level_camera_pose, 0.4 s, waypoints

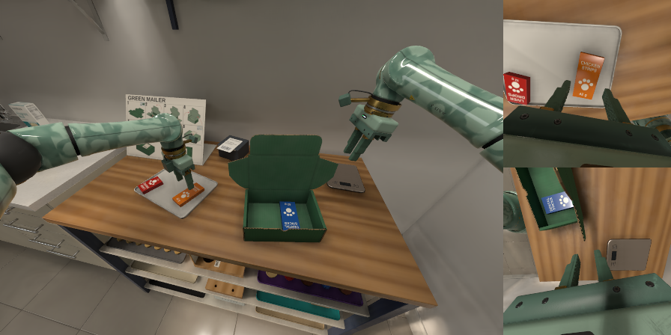R 289 273 404, -15 99 1, 3 0 100, 27. L -243 425 443, -1 100 -1, 77 0 -64, 60. Base. Head 11 39. Camera 503, 0 63 78, 100 0 0
R572568351485599501503500600027 L439606361499600499577500436060 B500500500 E500500

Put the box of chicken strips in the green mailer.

L439620360499600499577500436060 E499500
